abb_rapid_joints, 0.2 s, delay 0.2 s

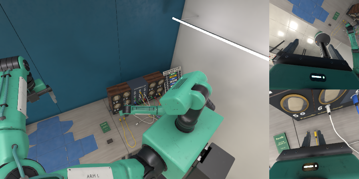R joints 29 17 -51 80 5 -76 70, 645 -148 99, 45 -19 -87, -39 -92 0, 26. L joints -18 137 33 87 134 -98 21, 528 399 780, 0 0 -100, 0 -100 0, 110. Torso joints 868. Base. Camera -34 391 1283, 50 -50 -70, -70 -71 1
T_ROB_R: MoveAbsJ [29.2,17.0,-51.1,79.6,5.1,-75.7,69.7], vmax, fine, tool0;
T_ROB_R: g_MoveTo 26.0;
T_ROB_L: MoveAbsJ [-17.9,136.7,33.0,87.0,133.8,-97.7,21.3], vmax, fine, tool0;
T_ROB_L: g_MoveTo 110.0;
Set_torso [867.7];
Set_base [0.0,0.0,0.0];

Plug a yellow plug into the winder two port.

T_ROB_R: MoveAbsJ [27.9,14.1,-51.7,69.6,2.3,-67.1,70.9], vmax, fine, tool0;
